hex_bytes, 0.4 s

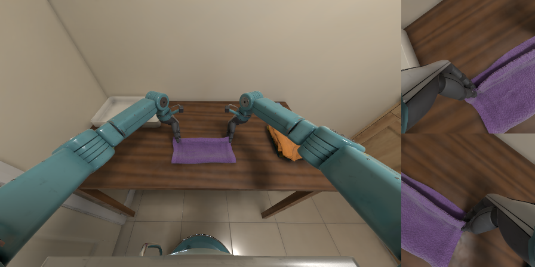R 142 520 420, -21 80 -56, 0 57 82, 0, tips 11 38 125, 22 48 125, 6 53 126. L -114 520 419, 20 80 -56, 0 -57 -82, 0, tips 16 -37 126, 22 -51 126, 5 -48 125. Base. Head 0 49. Camera 1353, 0 75 66, 100 0 0

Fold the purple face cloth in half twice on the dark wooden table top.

7E087081281E7EE817FFF80080080080080080080080080080F78F81B7C08017E7FFF800800800800800800800800800800800800800800
